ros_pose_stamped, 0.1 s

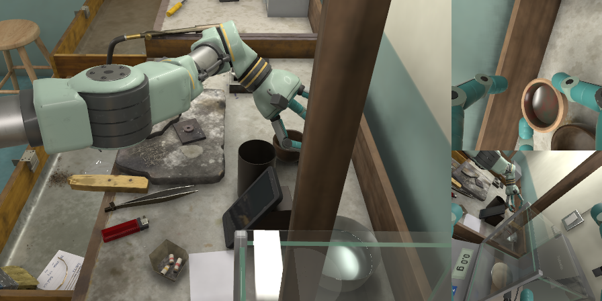R 484 -109 1139, 25 96 -14, 94 -20 29, 142, tips 0 -82 147, 71 41 147, -71 41 147. L 706 512 878, 76 -30 -57, -58 -70 -41, 58, tips 0 39 147, 28 -16 146, -35 -21 147. Camera 539 -103 1370, -1 75 -66, 100 2 0
right_pose: {position: {x: 0.4839, y: -0.1087, z: 1.1389}, orientation: {x: -0.523, y: -0.546, z: -0.572, w: 0.319}}
right_gripper: {position: 0.1421}
right_thumb: {thumb_x: 0.0000, thumb_y: -0.0818, thumb_z: 0.1467}
right_index: {index_x: 0.0707, index_y: 0.0408, index_z: 0.1467}
right_middle: {middle_x: -0.0707, middle_y: 0.0408, middle_z: 0.1467}
left_pose: {position: {x: 0.7064, y: 0.5120, z: 0.8783}, orientation: {x: -0.800, y: 0.383, z: -0.461, w: 0.036}}
left_gripper: {position: 0.0582}
left_thumb: {thumb_x: 0.0000, thumb_y: 0.0391, thumb_z: 0.1466}
left_index: {index_x: 0.0276, index_y: -0.0159, index_z: 0.1455}
left_middle: {middle_x: -0.0346, middle_y: -0.0208, middle_z: 0.1469}

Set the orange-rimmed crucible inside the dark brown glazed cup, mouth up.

right_pose: {position: {x: 0.4838, y: -0.1086, z: 1.1390}, orientation: {x: -0.522, y: -0.546, z: -0.573, w: 0.319}}
left_pose: {position: {x: 0.7049, y: 0.5138, z: 0.8787}, orientation: {x: -0.800, y: 0.382, z: -0.461, w: 0.036}}
left_gripper: {position: 0.0432}
left_thumb: {thumb_x: 0.0000, thumb_y: 0.0335, thumb_z: 0.1456}
left_index: {index_x: 0.0279, index_y: -0.0154, index_z: 0.1454}
left_middle: {middle_x: -0.0288, middle_y: -0.0135, middle_z: 0.1455}
